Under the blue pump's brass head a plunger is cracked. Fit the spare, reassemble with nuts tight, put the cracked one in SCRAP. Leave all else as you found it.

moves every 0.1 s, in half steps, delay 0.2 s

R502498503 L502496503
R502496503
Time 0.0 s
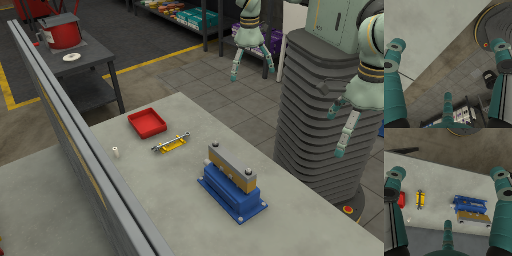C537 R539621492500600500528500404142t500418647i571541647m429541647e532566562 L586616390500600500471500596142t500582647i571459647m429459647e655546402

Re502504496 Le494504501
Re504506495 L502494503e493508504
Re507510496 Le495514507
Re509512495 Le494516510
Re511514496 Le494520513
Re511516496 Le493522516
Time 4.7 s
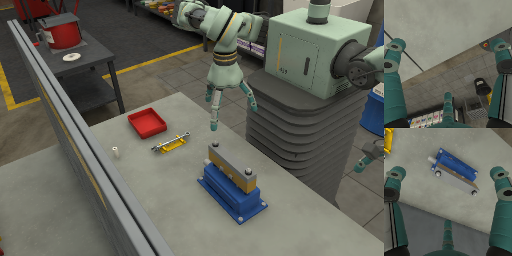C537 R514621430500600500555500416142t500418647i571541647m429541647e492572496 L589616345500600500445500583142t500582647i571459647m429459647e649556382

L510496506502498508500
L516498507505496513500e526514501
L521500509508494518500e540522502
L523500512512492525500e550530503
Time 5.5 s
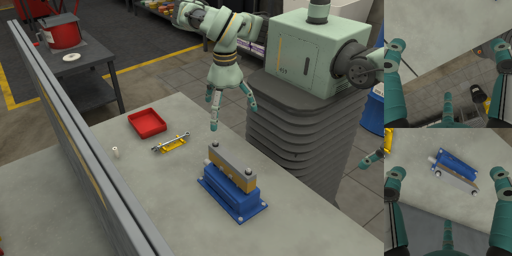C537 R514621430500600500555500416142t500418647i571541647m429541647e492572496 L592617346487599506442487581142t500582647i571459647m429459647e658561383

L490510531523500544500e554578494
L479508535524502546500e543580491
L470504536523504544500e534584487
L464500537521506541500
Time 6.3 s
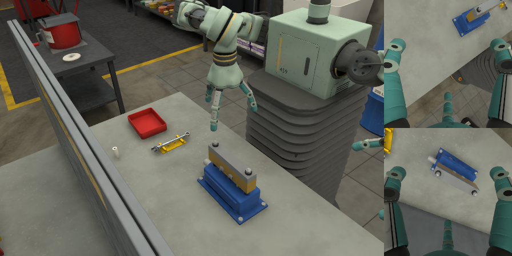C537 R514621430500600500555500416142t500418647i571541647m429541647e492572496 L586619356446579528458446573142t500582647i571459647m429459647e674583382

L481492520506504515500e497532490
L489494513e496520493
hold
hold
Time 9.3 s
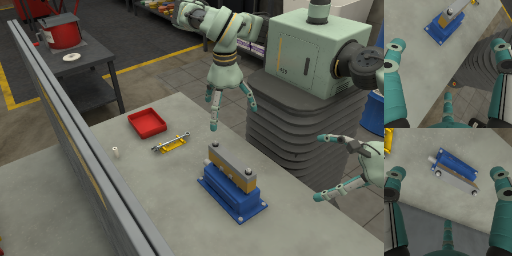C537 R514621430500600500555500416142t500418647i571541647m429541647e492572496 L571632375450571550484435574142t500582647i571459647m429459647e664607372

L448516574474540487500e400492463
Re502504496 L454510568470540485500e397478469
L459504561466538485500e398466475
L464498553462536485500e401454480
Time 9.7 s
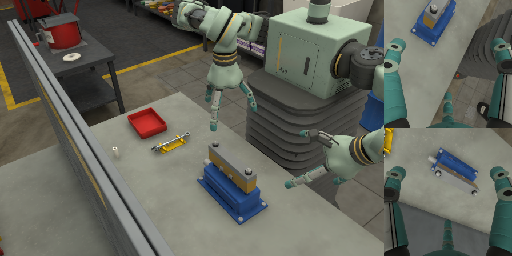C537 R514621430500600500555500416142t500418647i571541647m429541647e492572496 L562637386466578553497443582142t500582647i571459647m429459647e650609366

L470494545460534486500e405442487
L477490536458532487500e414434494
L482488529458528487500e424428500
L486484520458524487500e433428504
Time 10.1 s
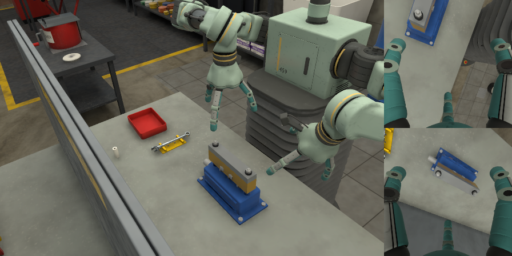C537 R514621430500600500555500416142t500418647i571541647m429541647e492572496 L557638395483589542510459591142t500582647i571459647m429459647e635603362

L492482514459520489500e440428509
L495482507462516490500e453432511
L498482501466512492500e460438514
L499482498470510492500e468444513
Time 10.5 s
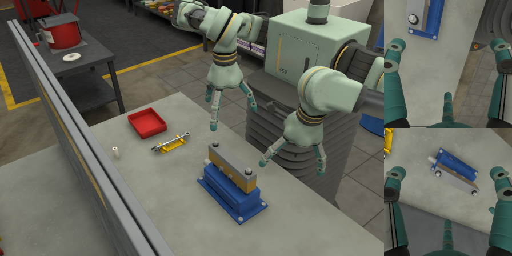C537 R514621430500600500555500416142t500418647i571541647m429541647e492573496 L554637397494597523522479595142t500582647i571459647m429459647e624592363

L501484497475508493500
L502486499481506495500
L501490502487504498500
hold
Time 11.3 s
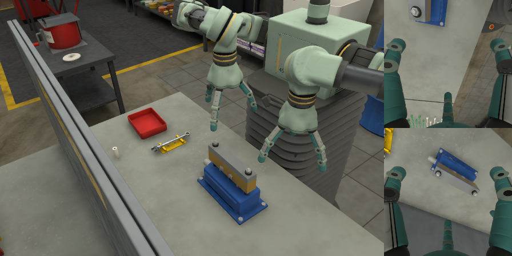C537 R514621430500600500555500416142t500418647i571541647m429541647e492573496 L554633396500600500529500596142t500582647i571459647m429459647e617580365

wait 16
R500502504t500503500i497498500m503498500 L495500503t500497500i497502500m503502500
R498508504t500512500i490494500m510494500 L490502503500502500500t500488500i490506500m510506500
R496514505i490494500m510494500 L484504504t500488500i490506500m510506500
R493516504t500510500i491495500m509495500 L482506505500504500500t500490500i490505500m510505500
R494516506t500507499i491495499m509495499 L481506506t500493500i491505500m509505500
R496514505t500506500i491495500m509495500 L482506505498504501500t500494500i490506500m510506500
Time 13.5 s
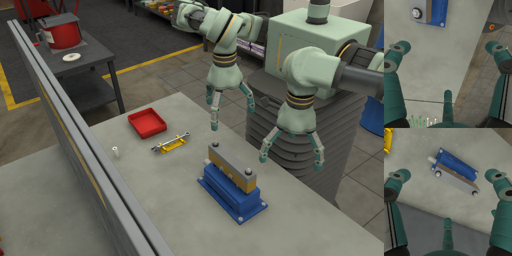C537 R514623430500600500555500416128t500428647i562536647m438536647e491573496 L553634396500600501529499596128t500572647i563464647m437464647e616580366

R496514505t500505500i491495500m509495500 L482506505498504501500t500495500i491506500m509506500
R496514505t500506500i490494500m510494500 L482506505498504501500t500494500i491506500m509506500
R495516503t500507500i490494500m510494500 L482506505500504500500t500493500i490506500m510506500
R495516503t500508500i490494500m510494500 L482504505500504500500t500492500i490505500m510505500
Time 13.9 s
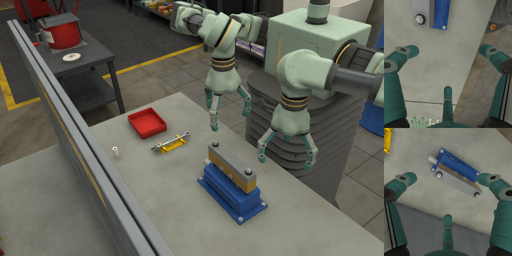C537 R513625430500600500555500416107t500436647i552530647m448530647e490575496 L550635397500600500531500595106t500564647i552470647m448470647e613581366

R495516503t500508500i490494497m510494497 L482504505500504500500t500492500i490505498m510505498
R496516505t500508500i490494494m510494494 L482504505500504500500t500492499i490506493m510506493
R496516505t500508500i490494490m510494490 L482506505500504500500t500492500i490506490m510506490
R496516505t500508500i489494488m511494488 L482506505500504500500t500492500i489507488m511507488
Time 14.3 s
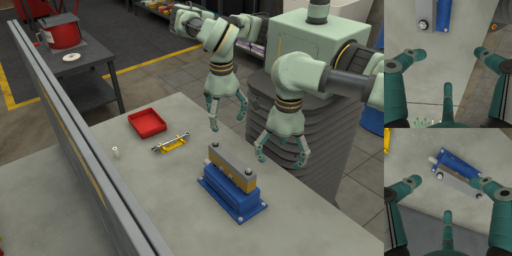C537 R512628430500600500555500416084t500445647i541523646m459523646e489577496 L547637397500600500533500594084t500555647i541476647m459476647e610581366

R493516504t500512494i490494491m510494491 L482506505t500488494i490506491m510506491
R493516504t500512491i490495495m510495495 L482506505498504501500t500488491i490505495m510505495
R495514503t500512489i491495499m509495499 L482506505498504501500t500489488i491505498m509505498
R496514505t500512491i495497500m505497500 L482506505t500488491i495503500m505503500
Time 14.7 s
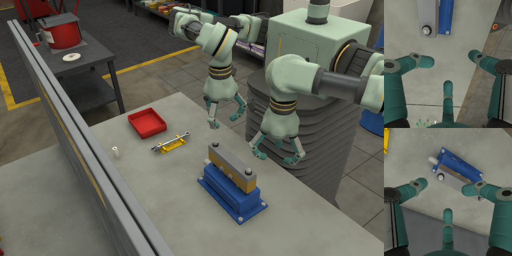C537 R511631430500600500555500416056t500455646i527516634m473516634e488579496 L544638397500600500535500594056t500545646i527484634m473484634e607581366

R496514505t500509494i496497500m504497500 L482506505500504500500t500490494i496503500m504503500
R496516505500498500500t500507497i497498500m503498500 L482506505500504500500t500492497i497502500m503502500
R496516505t500505499 L482506505500504500500t500495499
R495516503t500505500 L482504505500504500500t500496500
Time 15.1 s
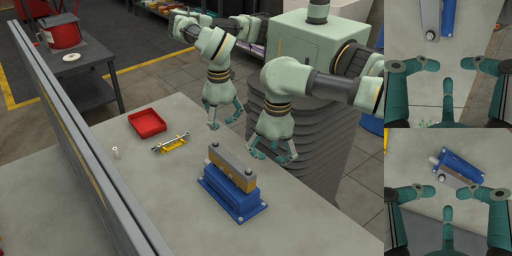C537 R510634430500600500555500416033t500471634i520511633m480511633e488581497 L541639398500600500537500593034t500529633i520489633m480489633e604581367

R493516504t500506500 L482504505500504500500t500495500
R493516504t500503499i497499498m503499498 L482504505500504500500t500497499i498501499m502501499
R494514506t500505497i493496496m507496496 L482506505500504500500t500494497i493504496m507504496
R496514505t500501500i501500500m500501500 L482506505t500499500i498501499m502501499
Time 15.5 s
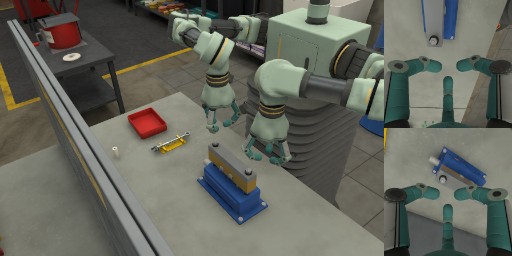C537 R509637430500600500556500417026t500477633i517510633m483510633e487583497 L538640398500600500539500592026t500523633i517490632m483490632e601582367

R496514505t500501501i502501501m498501501 L482506505500504500500t500499501i502499501m498499501
R495516503 L482506505498504501500
R495516503 L482506505498504501500
R495516503 L482506505498504501500
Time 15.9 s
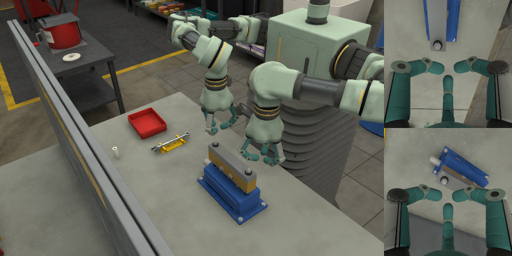C537 R508639431500600500556500417021t500480632i515509632m485509632e486584497 L535642399500600500541500591019t500520632i514492631m486492631e599582368

R496516505 L482506505500504500500
R496514505498500501500 L482504505500504500500
R498510504 L487502505
hold
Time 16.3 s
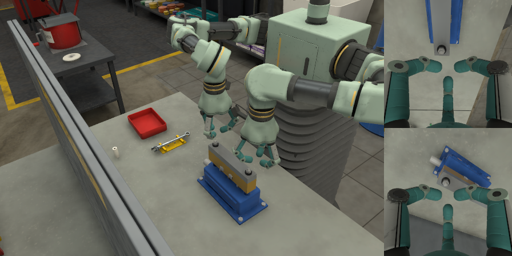C537 R507642431500600500556500417023t500480633i517510632m483510632e485586497 L533643399500600500543500590024t500520632i517490632m483490632e596583368

hold
hold
hold
hold
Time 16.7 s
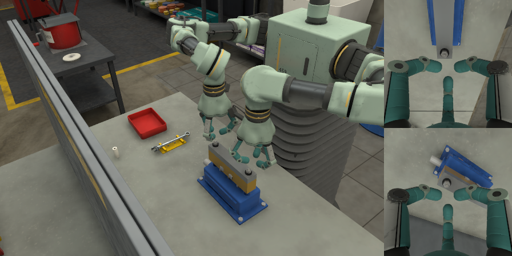C537 R507644431500600500556500417023t500480633i517510632m483510632e485587498 L531644399500600500544500590024t500520632i517490632m483490632e594583369

hold
R501496506
hold
hold
R500496504
R500496504
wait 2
R502514508 L492514507
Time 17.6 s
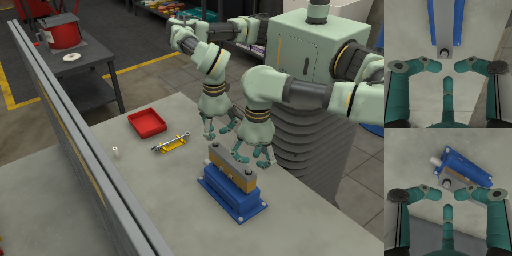C537 R507643431500600500556500417023t500480633i517510632m483510632e485587498 L531644399500600500544500590024t500520632i517490632m483490632e594583369

R501532511500498500500 L483528510
R501544511 L481540511
R499544510 L484542509
R500538507 L494538506500498500500
R500532504 L499534505
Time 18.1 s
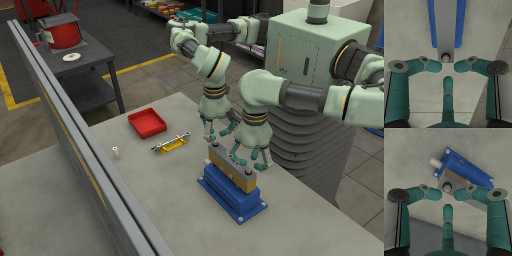C537 R507647432500600500556500417023t500480633i517510632m483510632e484590498 L529647400500600500544500590024t500520632i517490632m483490632e592585369

R502522503 L502522503
hold
hold
hold
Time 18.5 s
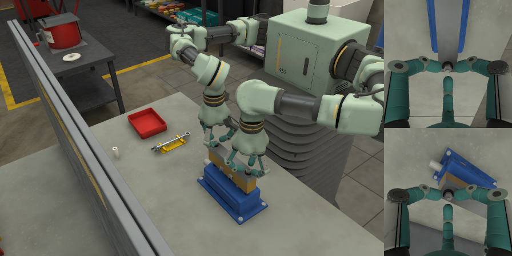C537 R507653432500600500556500417023t500480633i517510632m483510632e483594499 L528653400500600500543500590024t500520632i517490632m483490632e591589369

hold
Rt500505500i497498500m503498500 Lt500496500i497502500m504502500
Ri496498500m504498500 Lt500495500i496502500
Rt500505500 Lt500495500i496502500m504502500
Rt500504500i496498500m504498500 Lt500496500i496502500m504502500
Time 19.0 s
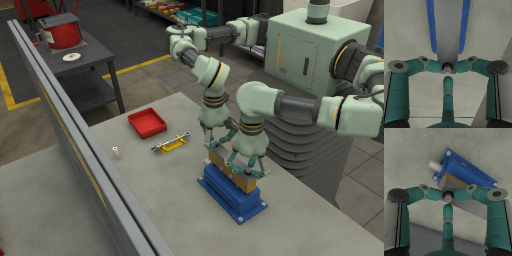C537 R507654432500600500556500417022t500481633i517509632m483510632e483594499 L528654400500600500543500590023t500519632i517490632m483490632e591589369

Rt500504500i496498500m504498500 Lt500496500i496502500m504502500
Rt500504500i496498500m504498500 Lt500496500i496502500m504502500
Rt500504500i496498500m504497500 Lt500496500i496502500m504502500
Rt500500499i499500499m501499499 Lt500501500i499500500m501500500
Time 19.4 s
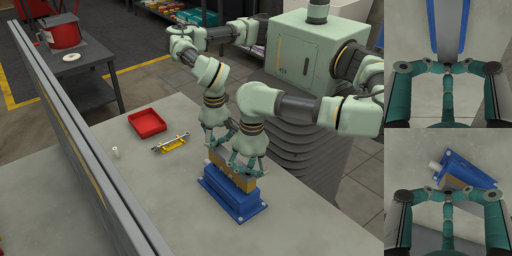C537 R507654432500600500556500417011t500487633i512507632m488507632e483594499 L528654400500600500543500590012t500513632i512493633m488493633e591589369

Rt500502498i497498497m503498497 Lt500499498i497502497m503502497
Rt500503497i496497496m505497496 Lt500498498i495503496m505503496
R502498503500494500500 L499498503500494500500t500497498
R502498503500456500500 L500498504500460500500m504502498
R502498503500412500500 L500498504500420500500
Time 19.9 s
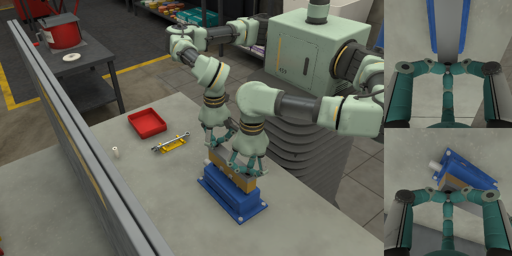C537 R507654432500600500556500417008t500489632i510506632m489506632e483594499 L528654400500600500543500590008t500512632i511494632m490494632e591589369

R502498503500376500500t500504498i495497497m506497496 L500498504500386500500
R502498503500358500500 L502500503500370500500t500497498m505503497
R502498503500352500500 L501500502500366500500i495503497
R502498503500350500500 L501500502500364500500
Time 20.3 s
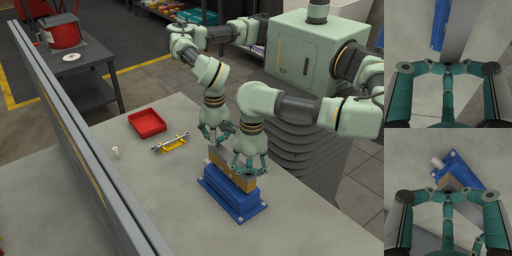C537 R507654432500600500581500442007t500489632i510506632m489506632e483592499 L528654400500600500513500599008t500511632i511494632m490494632e591590368

R502500503500350500500 L501500502499362498500
R502500503500350500500 L501500502499362498500
R502500503500350500500 L501500502500362500500
R502500503500350500500 L501500502500362500500
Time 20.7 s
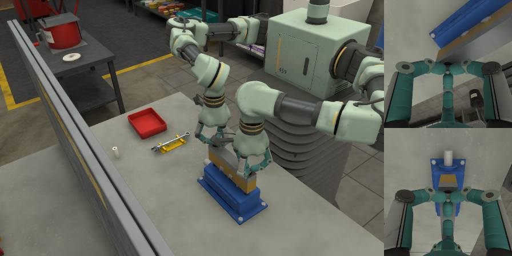C537 R507654432500600500599500517007t500489632i510506632m489506632e484588499 L528654400500600500444500583008t500512632i511494632m490494632e590593368

R502500503500350500500 L501500502500362500500
R502500503500350500500 L501500502500362500500
R502500503500350500500 L502500503500362500500
R502500503500350500500 L502500503500362500500
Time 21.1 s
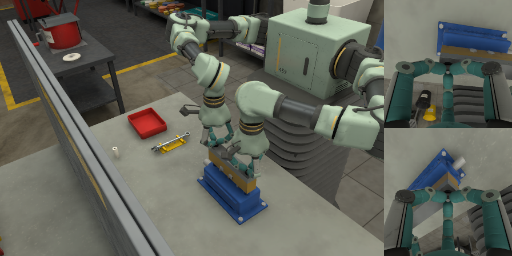C537 R507654432500600500556500583007t500489632i510506632m489506632e485585499 L528654400500600500403500523008t500512632i511494632m490494632e590597367

R502500503500350500500 L502500503500362500500
R503500505500350500500 L501500502499362498500
R503500505500350500500 L502500503499362498500
R501500506500350500500 L501500502500362500500
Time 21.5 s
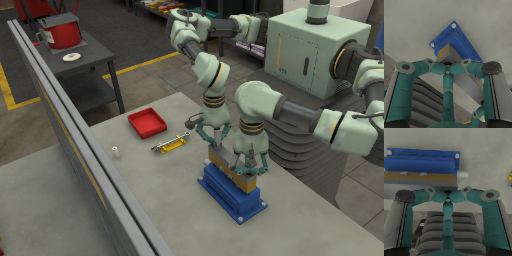C537 R507653432500600500479500598007t500489632i510506632m489506632e486582498 L528654400499600500413500452008t500512632i511494632m490495632e590601367

R500500504500348500500 L502500503500362500500
R500500504500348500500 L502500503500362500500
R500500504500350500500 L502500503502362499500
R500500504500350500500 L502500503502362499500e493546504
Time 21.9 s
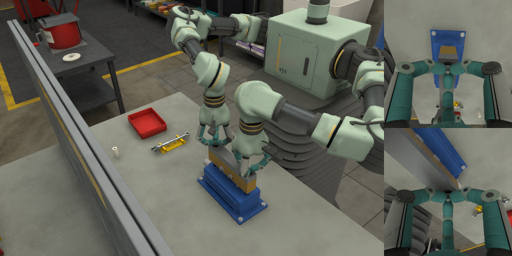C537 R507653432500600500415500553007t500489632i510506632m490506632e487580498 L528654400500600500468500405008t500512632i510494632m490494632e589606367

R500500504501350502500 L502500503500362500500
R500500504501350502500 L502500503500362500500e491528505
R500500504500350500500 L502500503500362500500e497514502
R500500504500356500500 L502500503500370500500
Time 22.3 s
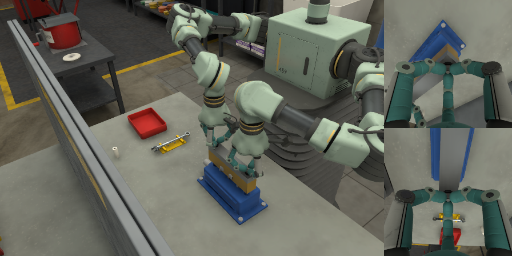C537 R507653432500600500403500475007t500489632i510506632m489506632e488578498 L528653400500600500540500408008t500512632i510494632m490495632e588611368

R500500504500394500500 L502500503500404500500
R500500504500438500500
L502500503500476500500
hold
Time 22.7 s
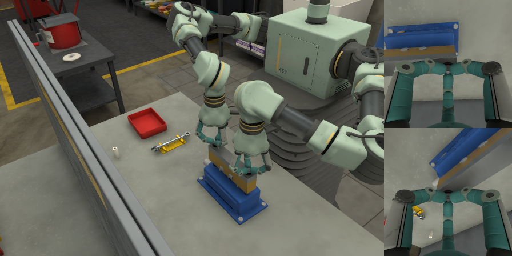C537 R507653432500600500447500415007t500489632i510506632m489506632e488577498 L528653400499600500589501455008t500512632i510494632m490495632e587614368

hold
hold
Rt500503499i496498498m504497498 Li497502498m504502497
Rt500501499i499499499m501499499 Lt500499499i499501499m502501499
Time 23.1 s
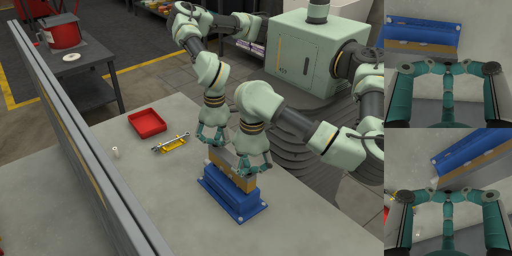C537 R507653432500600500457500410007t500489632i510506632m489506632e488577498 L528653400499600500594501465008t500512632i510494632m490494632e587614368

Rt500499500i501500500m499500500 Lt500501500i501500500m499500500
Rt500497500i502501500m498501500 Lt500503500i502499500m498499500
Rt500496500i503502500m497502500 Lt500504500i503498500m497498500
Rt500495500i504503500m496503500 Lt500505500i504498500m496498500
Ri504502500m497502500 Lt500503500i503498500m496498500
Rt500497500
R501498502500508500500 L501498502500508500500t500501501
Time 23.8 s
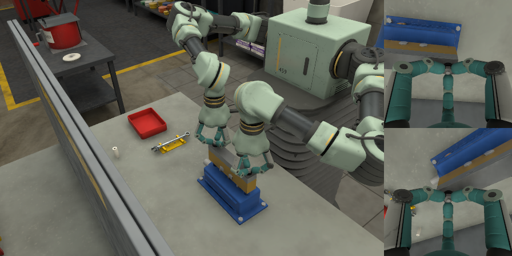C537 R507654432500600500457500410014t500485632i513508632m487508632e488577498 L528654400499600500594500465014t500516632i513493632m487493632e587614368

R501498502500544500500 L501498502500544500500m499499501
R501498502500588500500 L501498502499588498500
R502498503500624500500 L499496503499624498500i501500500
R500498504500640500500m499500500 L500496504500640500500
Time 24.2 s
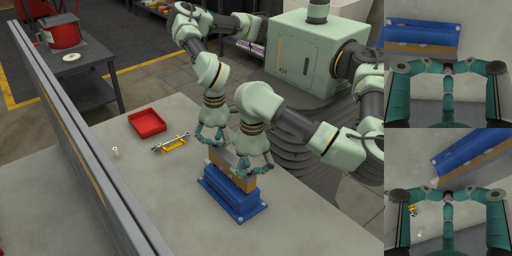C537 R507654432500600500452500412019t500482632i515509632m485509632e488577498 L528654400499600500592501460019t500518632i515491632m484492632e588614368

R500498504500646500500 L500496504500646500500
R499498503498648501500e495518499 L502498503500648500500
R501498502498650501500 L502498503500650500500
R502498503500650500500 L501498502500650500500
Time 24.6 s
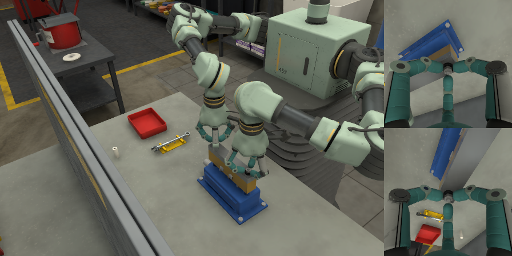C537 R507654432500600500407500463020t500482632i515509632m485509632e488578498 L528654400500600500545500411020t500518633i516491632m484491633e588609367

R502496503500650500500 L499496503500650500500
R500496504500650500500 L501496502500650500500
R502496503500650500500 L502496503500650500500
R502498503500650500500 L502496503500650500500
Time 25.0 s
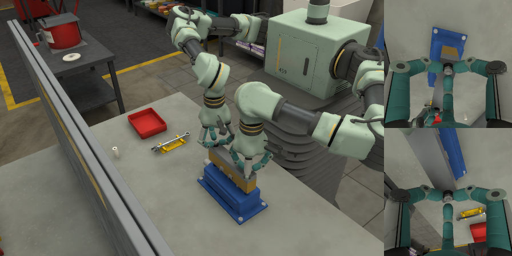C537 R507654432500600500409500541020t500482632i515509632m484509632e487580498 L528654400500600500467500406020t500518633i516491632m484491633e589603367

R501498502500650500500 L500496504500650500500
R499498503500650500500 L499498503500650500500
R499498503500652500500 L499498503500650500500
R502498503500650500500 L501498502501650502500
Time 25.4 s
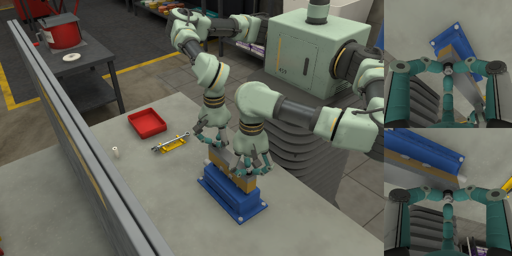C537 R507654432500600500466500594020t500482632i515509632m484509632e486582498 L528654400501600500409500459020t500518633i516491632m484491633e590598368

R502498503501650502500 L502498503501650502500
R502498503501650502500e494528497 L502496503501650502500
R501498502501650502500 L502496503500650500500
R501498502500650500500 L501496502498650501500
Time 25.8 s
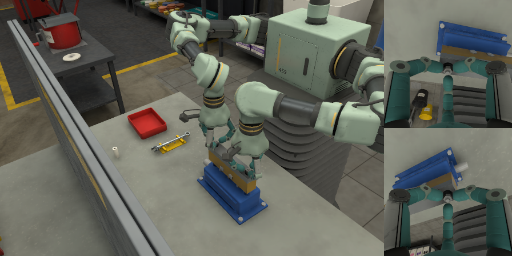C537 R507654432501600500545500590020t500482632i515509632m484509632e485584499 L528654400500600500407500537020t500518633i516491632m484491633e590593368

R500498504498650501500 L499498503500650500500
R500498504498650501500 L499498503500650500500
R500498504500650500500 L502498503500650500500
R501498502500650500500 L502496503500650500500
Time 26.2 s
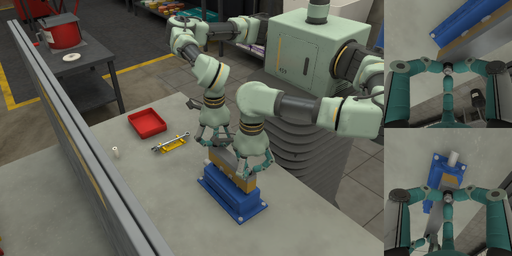C537 R507654432500600500595500530020t500482632i515509632m484509632e484588499 L528654400500600500462500593020t500518633i516491632m484491633e590589369

R501496502500650500500 L502496503500650500500
R502498503500644500500 L502496503500642500500
R502496503500606500500 L499496503500606500500
R500498504500562500500
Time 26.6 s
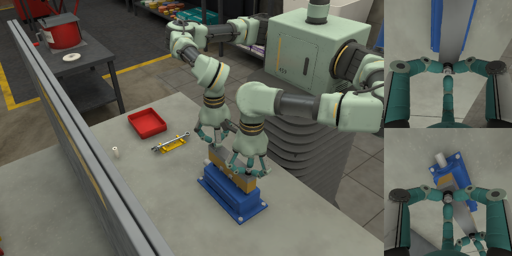C537 R507654432500600500588500452020t500482632i515509632m484509632e483591499 L528654400500600500541500591020t500518633i516491632m484491633e590586369

hold
hold
hold
hold
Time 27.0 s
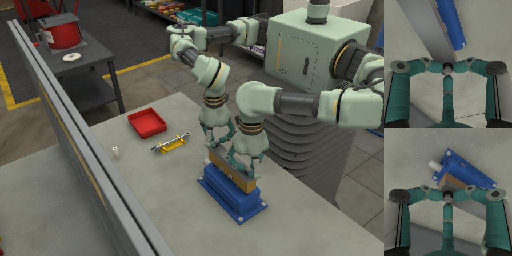C537 R507654432500600500557500418020t500482632i515509632m484509632e483594499 L528654400500600500577500564020t500518633i516491632m484491633e590584370

Rt500504500i497498500m503498500 L502498503t500496500i497501500m504502500
Rt500505500m504498500 Lt500495500i496502500m505502500
Ri496498500 Lt500495500m505502500
Rt500504500i496498500m504498500 Lt500496500i496502500m505503500
